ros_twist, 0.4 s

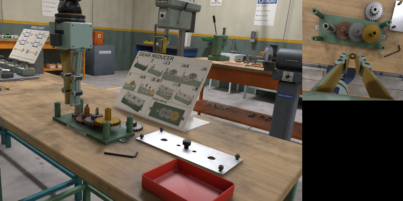R 525 -124 131, 2 0 -100, 0 -100 0, 19. Base. Camera 36 -883 356, 74 63 -24, 66 -75 7

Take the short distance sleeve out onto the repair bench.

twist: {linear: {x: -0.034, y: 0.003, z: -0.141}, angular: {x: 0.00, y: 0.00, z: 0.00}}
gripper: {position: 0.000}
cmd_vel: {linear: {x: 0.000, y: 0.000}, angular: {z: 0.000}}
